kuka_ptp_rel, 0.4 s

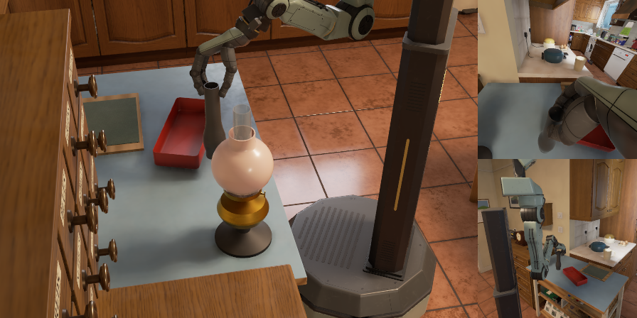R joints -59 -2 124 -17 -81 61, 362 417 1080, -4 44 -90, 100 7 -1, 31, tips 19 29 148, 27 81 150, 5 79 150, -16 74 146. Torso joints 823. Base. Camera -188 1701 1964, 27 -73 -62, -94 -34 -1

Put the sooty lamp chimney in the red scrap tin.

PTP_REL {A1 18.07, A2 1.58, A3 -1.60, A4 18.33, A5 6.00, A6 -15.95}
GRIP(16.6)
SET_middle({middle_x 0.6, middle_y -1.2, middle_z 0.0})
